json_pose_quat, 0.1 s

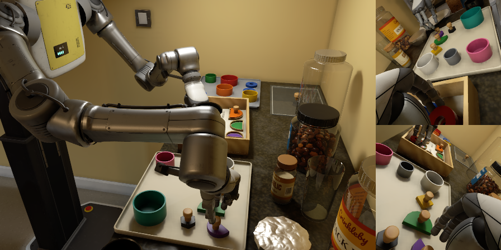R 723 -434 72, 0 0 -100, 25 97 0, 34, tips 14 25 134, 26 76 135, 6 76 135, -11 43 71. L 587 -23 61, -1 0 -100, -57 82 0, 48, tips 13 -19 134, 26 -82 136, 6 -83 135, -11 -46 61. Base. Camera 783 -948 573, -20 85 -48, 97 22 -1
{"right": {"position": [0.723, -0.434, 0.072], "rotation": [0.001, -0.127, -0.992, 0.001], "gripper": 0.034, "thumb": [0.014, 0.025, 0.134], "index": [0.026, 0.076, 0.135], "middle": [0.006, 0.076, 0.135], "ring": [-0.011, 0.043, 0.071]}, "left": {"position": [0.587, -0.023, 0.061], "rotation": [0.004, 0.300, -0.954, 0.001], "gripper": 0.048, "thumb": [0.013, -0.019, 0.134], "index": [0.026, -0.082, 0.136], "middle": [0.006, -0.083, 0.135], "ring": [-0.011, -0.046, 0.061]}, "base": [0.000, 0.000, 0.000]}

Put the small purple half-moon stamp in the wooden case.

{"right": {"position": [0.724, -0.435, 0.068], "thumb": [0.014, 0.026, 0.134], "middle": [0.006, 0.075, 0.135]}, "left": {"position": [0.585, -0.023, 0.059], "rotation": [0.000, 0.296, -0.955, 0.001], "gripper": 0.033, "thumb": [0.012, -0.025, 0.133], "index": [0.026, -0.079, 0.135], "middle": [0.006, -0.080, 0.134], "ring": [-0.011, -0.045, 0.062]}}
